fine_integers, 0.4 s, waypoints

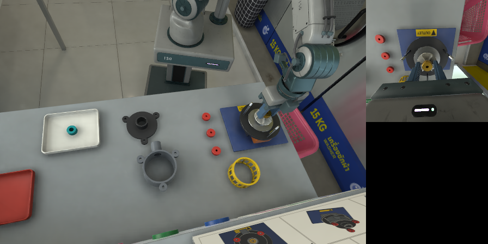R 500 261 926, -1 1 -100, -33 94 1, 33. Camera 844 -38 1463, -46 7 -88, -6 99 11
49974,26105,92628,5201,-30928,-146,3332

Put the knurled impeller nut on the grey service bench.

49974,26111,93028,5334,-30909,-124,32
